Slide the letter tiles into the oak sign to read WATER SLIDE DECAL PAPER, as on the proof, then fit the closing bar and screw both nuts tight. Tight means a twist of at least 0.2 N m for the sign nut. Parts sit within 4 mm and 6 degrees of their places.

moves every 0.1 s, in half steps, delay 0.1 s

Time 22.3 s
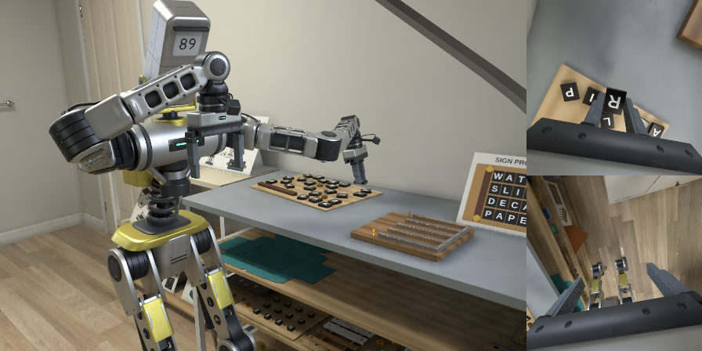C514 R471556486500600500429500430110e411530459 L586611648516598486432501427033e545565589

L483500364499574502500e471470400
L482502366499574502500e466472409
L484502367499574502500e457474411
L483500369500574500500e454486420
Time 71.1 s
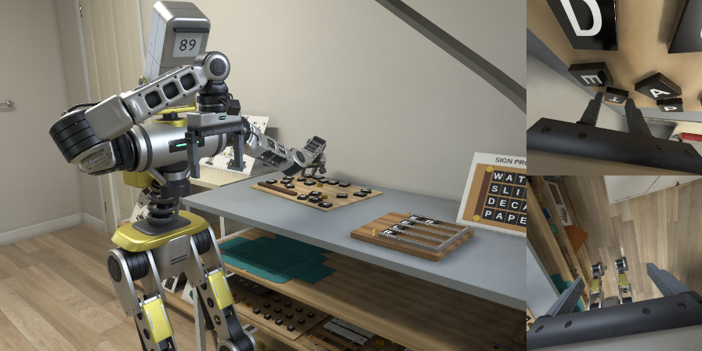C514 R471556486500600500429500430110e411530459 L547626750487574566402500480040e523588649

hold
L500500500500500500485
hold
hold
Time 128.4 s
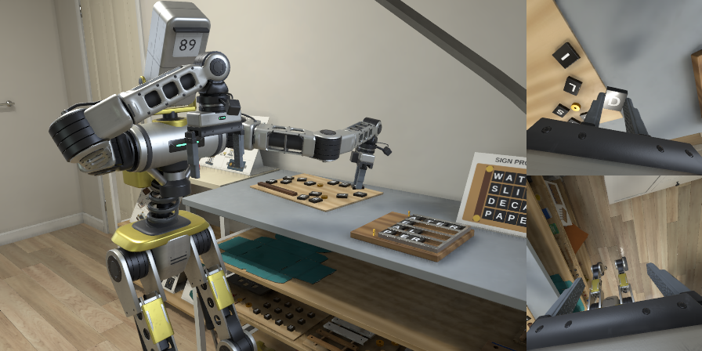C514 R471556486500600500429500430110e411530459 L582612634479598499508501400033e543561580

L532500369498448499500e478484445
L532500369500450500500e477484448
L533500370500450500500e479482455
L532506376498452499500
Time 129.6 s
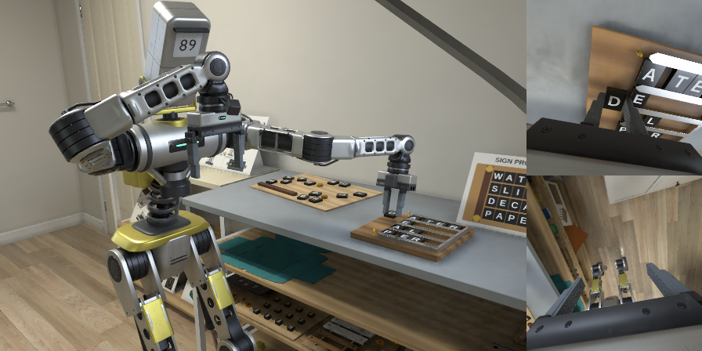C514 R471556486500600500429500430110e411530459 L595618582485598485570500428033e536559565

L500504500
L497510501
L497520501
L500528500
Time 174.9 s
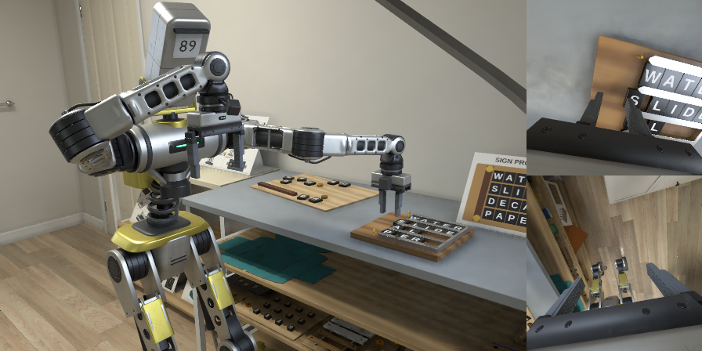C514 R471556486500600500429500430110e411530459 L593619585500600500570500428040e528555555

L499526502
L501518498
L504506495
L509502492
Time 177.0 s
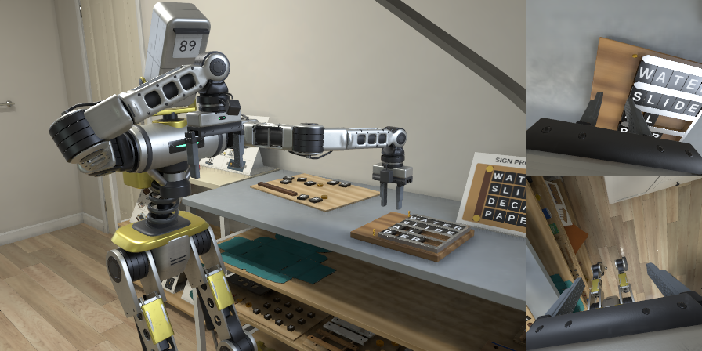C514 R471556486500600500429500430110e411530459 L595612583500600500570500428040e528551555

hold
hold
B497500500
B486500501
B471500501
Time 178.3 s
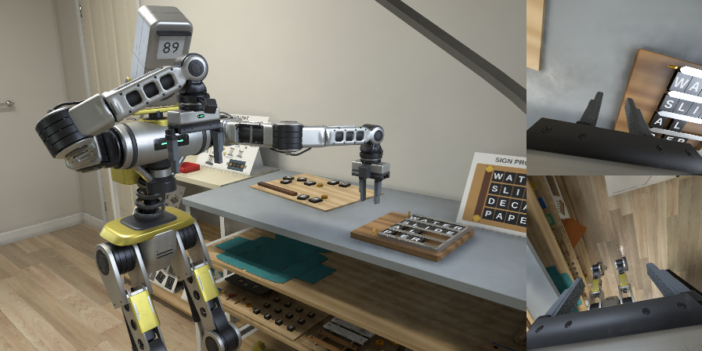C514 R459556499500600500429500430110e399530472 L581612597500600500570500429040e515552569

hold
hold
L501500511
L500500527
L499500561503498497500
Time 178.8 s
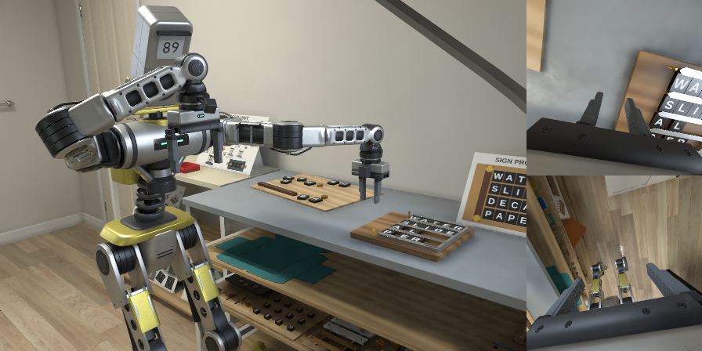C514 R459556500500600500429500430110e399530472 L581612600500600500570500429040e516552570

L501500595504498495500
L501500620506498496500
L501500633506498496500
L500500637506498496500e541500562
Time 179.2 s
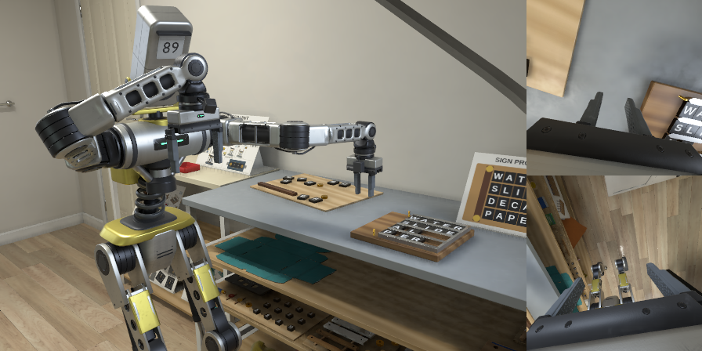C514 R459556500500600500429500430110e399530472 L581612620503600503571500430040e520552575

L500500639506498494500e539496567
L500500637506498494500
L500500637506498496500
L500498637506496496500
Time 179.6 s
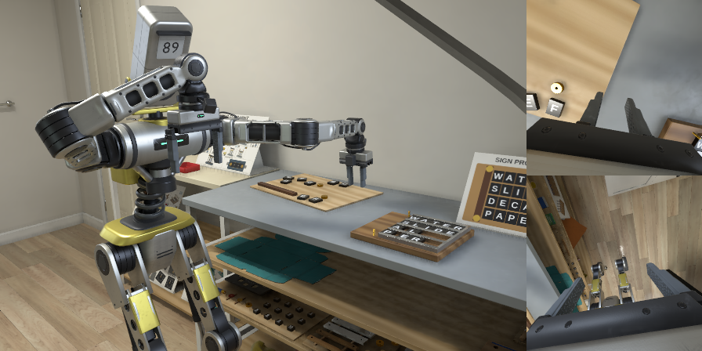C514 R459556500500600500429500430110e399530472 L582612653507599508572500431040e531553595

L500498637506496494500
L500500637506498494500
L501500635506498494500
L501504633506498494500e502504612
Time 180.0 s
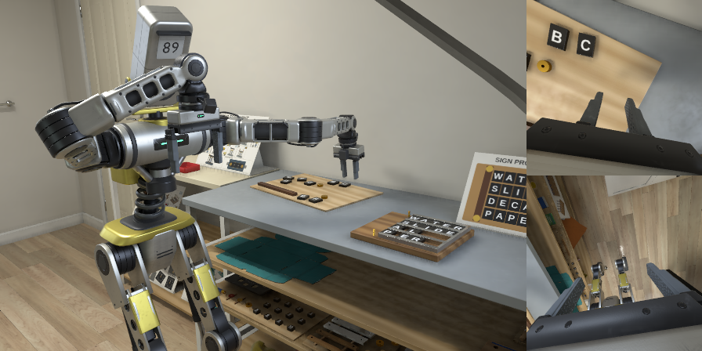C514 R459556500500600500429500430110e399530472 L582612679510599511574500432040e534554611

L501510622506498494500e495504612
L500530592e487514586
L500548559503498497500e487524559
L502544528
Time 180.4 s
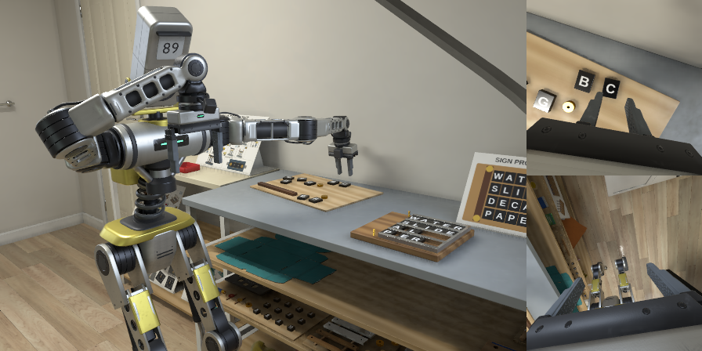C514 R459556500500600500429500430110e399530472 L581618704513598515575500433040e533558637

L501528509
L500514500
hold
hold
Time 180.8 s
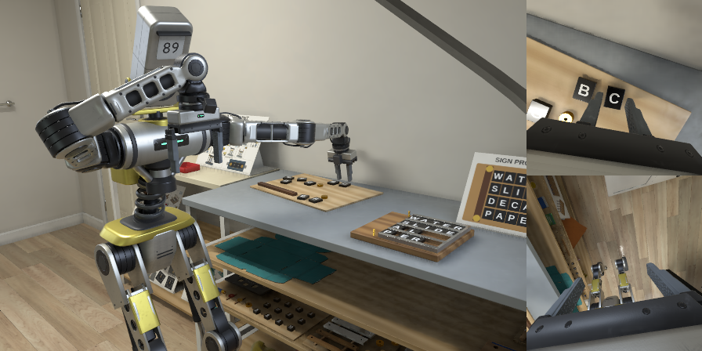C514 R459556500500600500429500430110e399530472 L582622705514598515575500434040e532560638

L501500498
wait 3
L503500499
hold
hold
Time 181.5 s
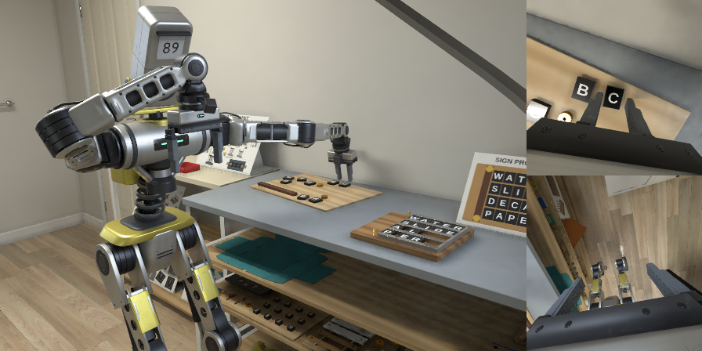C514 R459556500500600500429500430110e399530472 L582622704514598515575500434040e532560638

hold
L497510501
L497522501
L499526502
L500524500
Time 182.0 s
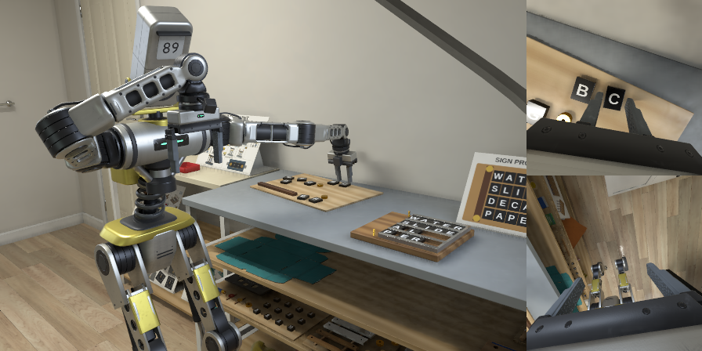C514 R459556500500600500429500430110e399530472 L582625705514598515575500434040e532561639

L500514500
hold
L501500498
hold
L500500500500500500485
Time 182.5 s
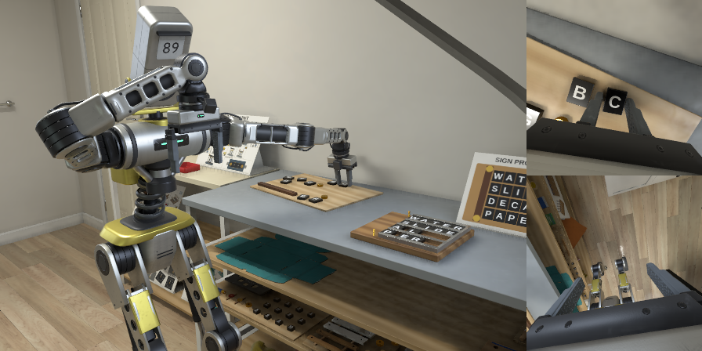C514 R459556500500600500429500430110e399530472 L582627705514598515575500434040e532562639

L500500500
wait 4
L500498500
L500488500
L500470500
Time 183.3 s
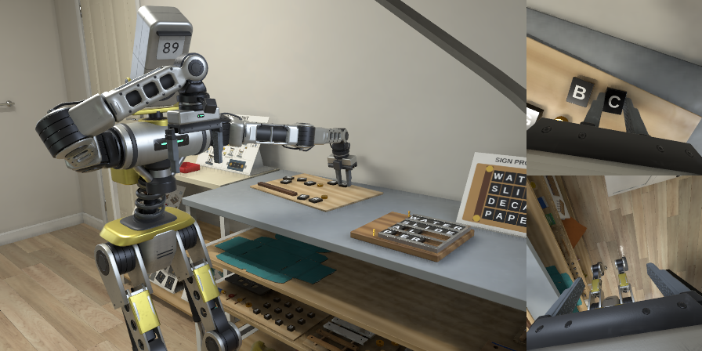C514 R459556500500600500429500430110e399530472 L582627705514598515575500434033e532562639

L500444500
L501426498
L500438487
L502464469e509478465
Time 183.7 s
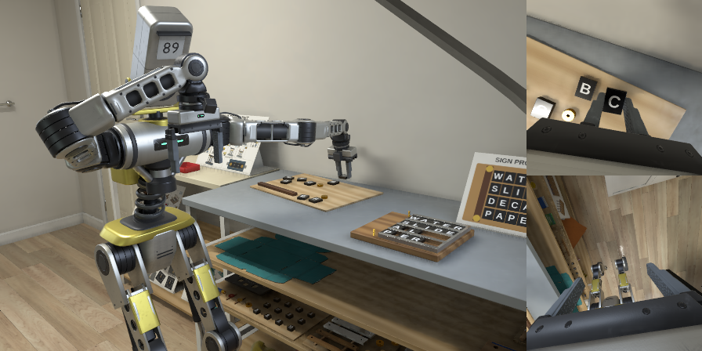C514 R459556500500600500429500430110e399530472 L582614704514598515575500434033e533556636

L504486434e511484426
L503498400502502501500
L504500377
L504500369499502502500
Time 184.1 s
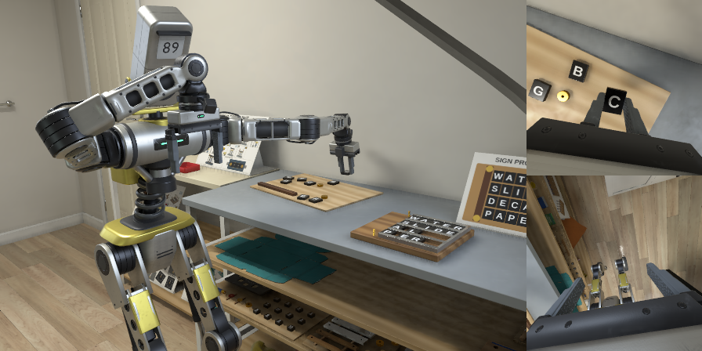C514 R459556500500600500429500430110e399530472 L582612688515598516574500433033e535555615

L503502367
L503502367499502502500
L504500365e466496397
L504500365500504500500e460494403
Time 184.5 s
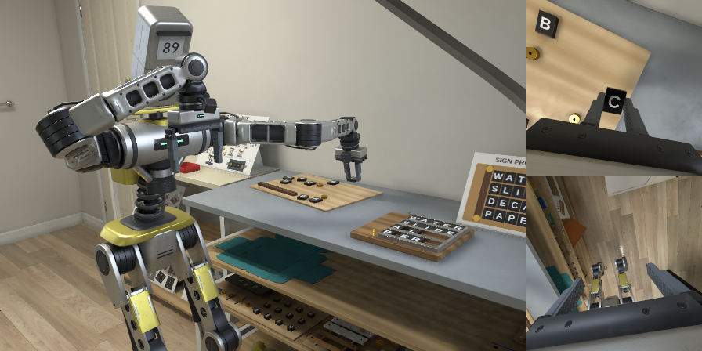C514 R459556500500600500429500430110e399530472 L583611663514598516573500432033e531555597

L505502367e458498415
L505502367
L505500367499502502500
L503500367
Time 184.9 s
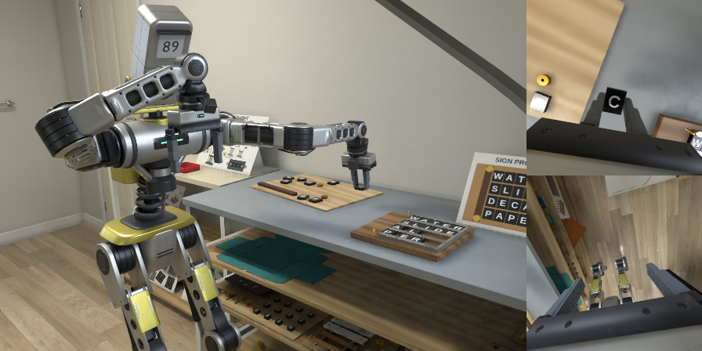C514 R459556500500600500429500430110e399530472 L584612634515598516572500431033e522555578

L503500367500502500500
L506500365498504499500
L506500365e460494462
L504502369
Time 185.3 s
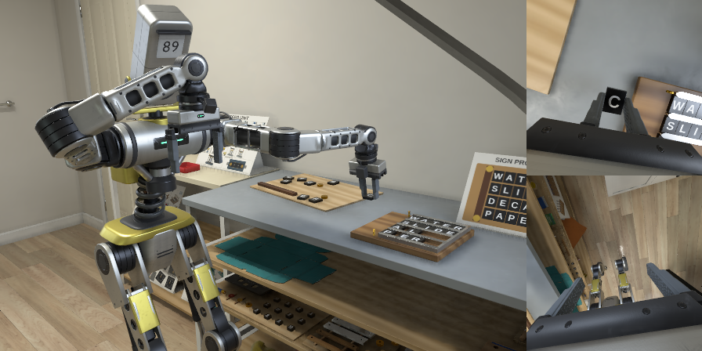C514 R459556500500600500429500430110e399530472 L585612601515598515571500429033e510555564

L504510377500502500500
L503522394
L502532429498502499500
L502532461498502499500
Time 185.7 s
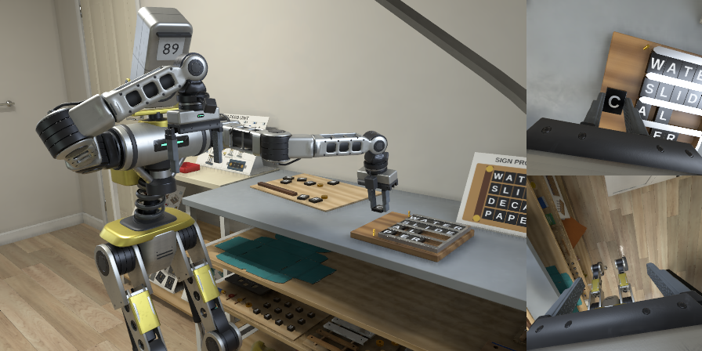C514 R459556500500600500429500430110e399530472 L585615576515598515570501429033e506558561

L502522486
hold
hold
hold
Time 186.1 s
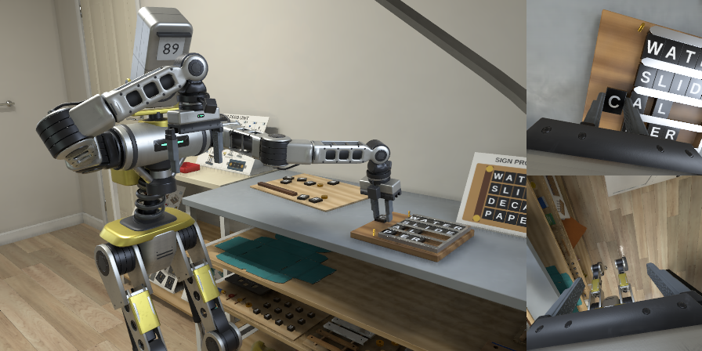C514 R459556500500600500429500430110e399530472 L586619574515598514569500428033e506560561

hold
L500506500
L499516497
L501526498
L501528498
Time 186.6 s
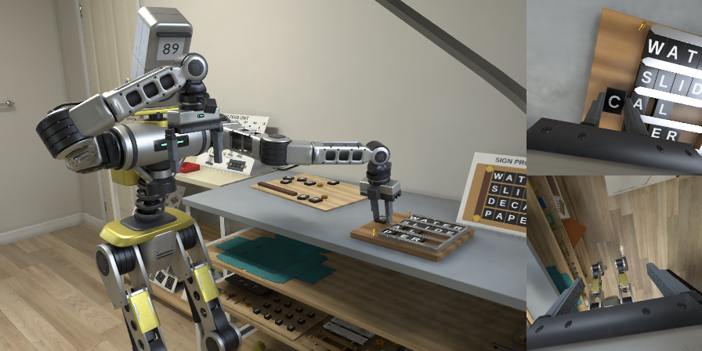C514 R459556500500600500429500430110e399531472 L586621573515598514569500428033e506561561

L503518499
L504506495
L512502489
L518502483
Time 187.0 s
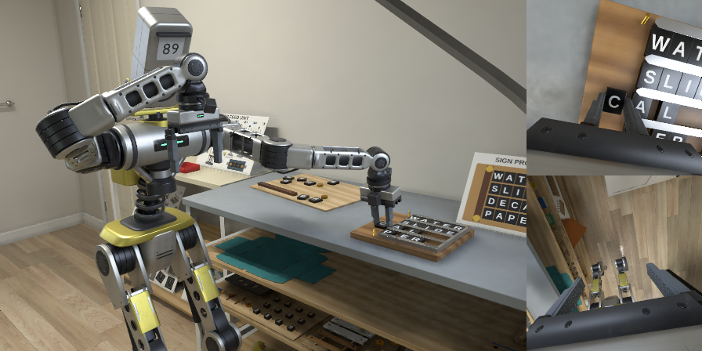C514 R459556500500600500429500430110e399530472 L586624573515598514569500428033e506563562

L524502476
L526502473
L525502474
L521504480
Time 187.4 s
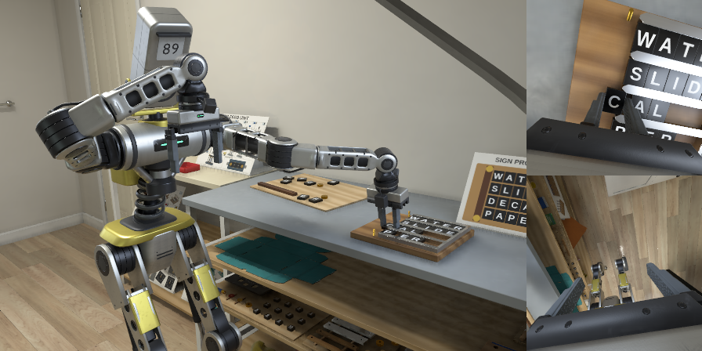C514 R459556500500600500429500430110e399531472 L591624568515598515570500428033e511563566

L515504486
L507502492
L504502495
hold
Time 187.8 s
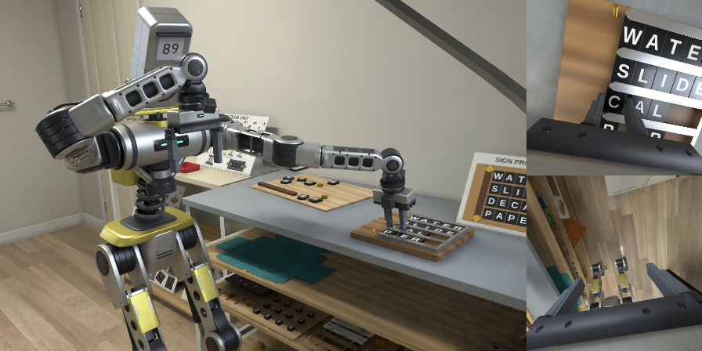C514 R459556500500600500429500430110e399531472 L594624565515598515570500428033e515563570

hold
hold
L500504500500500500514
L500504500500500500507
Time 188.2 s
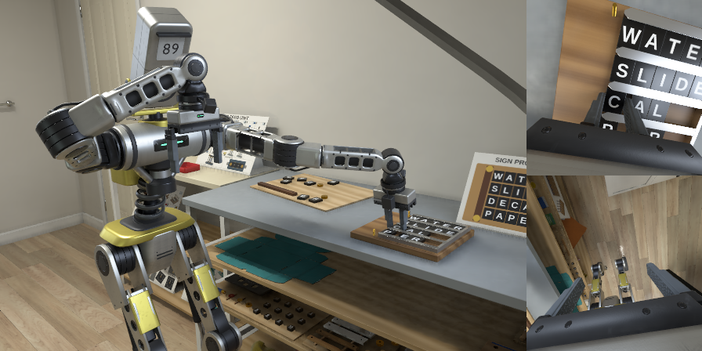C514 R459556500500600500429500430110e399531472 L594624565515598515570500428035e515563570

hold
hold
L500492500e504488499
L500474500
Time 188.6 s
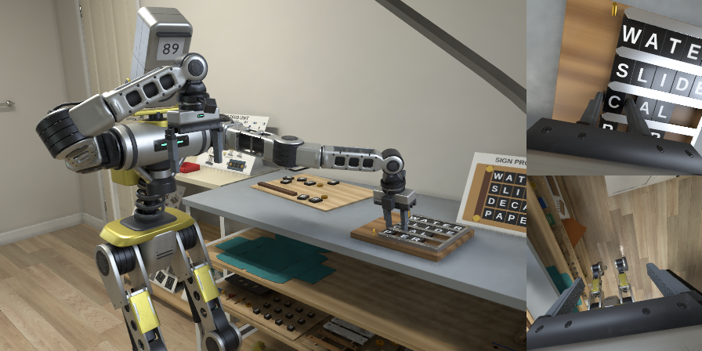C514 R459556500500600500429500430110e399530472 L594624565515598515569500428040e515562570

L501452503
L496438505
L487444521500498500500
L470472549500496500500
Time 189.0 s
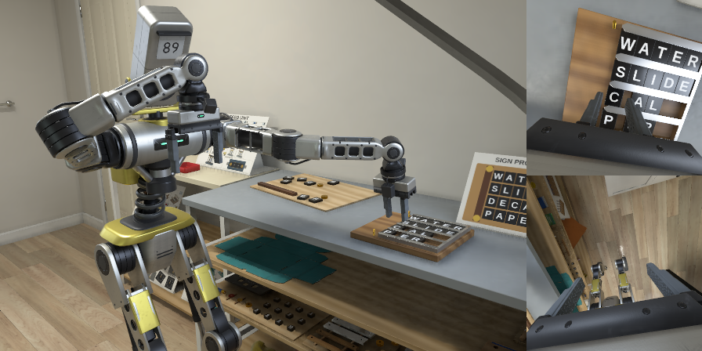C514 R459556500500600500429500430110e399530472 L594613566515598514570500428040e514558568

L453494580500494500500e457492459
L440500602502492501500
L432500615502492501500
L430500618502492501500
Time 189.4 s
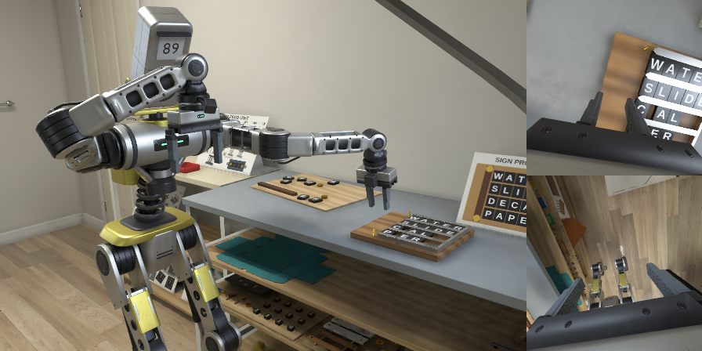C514 R459556500500600500429500430110e399530472 L583611584515598515573499432040e506556560

L430502620501490503500e490492493
L430502620501490503500
L430500620500490500500
L430500620502492501500
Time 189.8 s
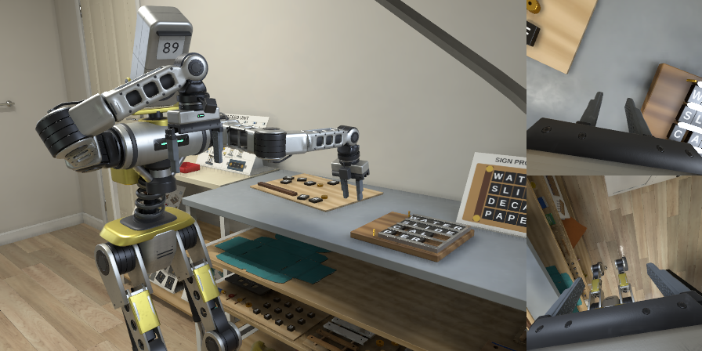C514 R459556500500600500429500430110e399530472 L568611609513598516577500437040e502554558

L430500620502492501500
L430500620501490503500
L428502618499490502500e551492544
L431502616500490500500
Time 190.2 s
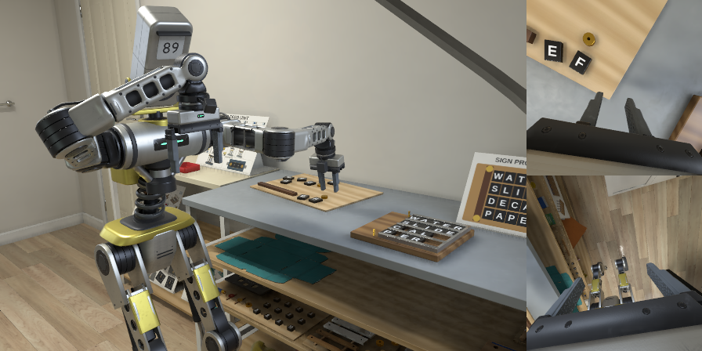C514 R459556500500600500429500430110e399530472 L551611638512598517582500442040e511554565

L431502616502492501500
L434506613502492501500
L445522594500492500500
L461542563
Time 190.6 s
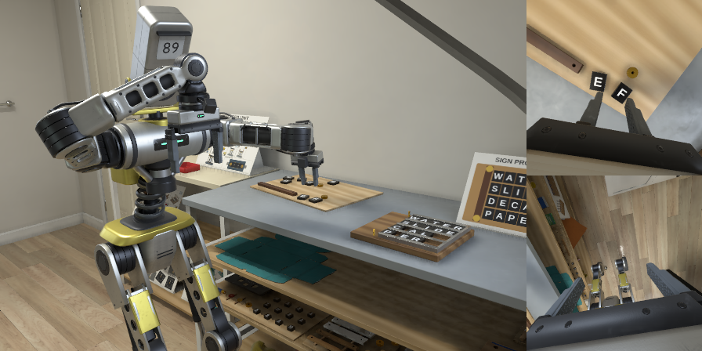C514 R459556500500600500429500430110e399530472 L537614661511598517585499448040e524555580

L478546535502498501500
L491536514
L499522504
hold
